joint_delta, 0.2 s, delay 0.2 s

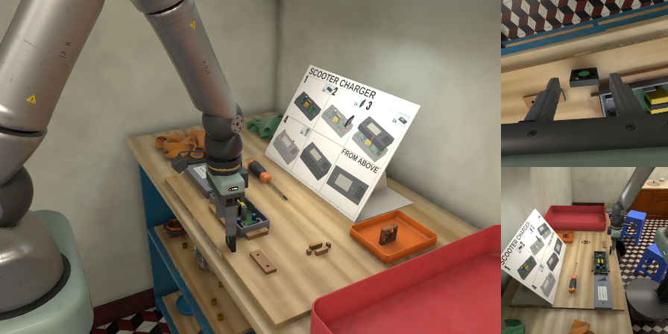R joints 6 26 16 128 -15 27 29, 426 55 884, 0 0 -100, 13 99 0, 58. Torso joints 534. Camera 119 -633 1391, 42 79 -45, 88 -47 1

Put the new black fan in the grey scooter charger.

R486550479484477468501500
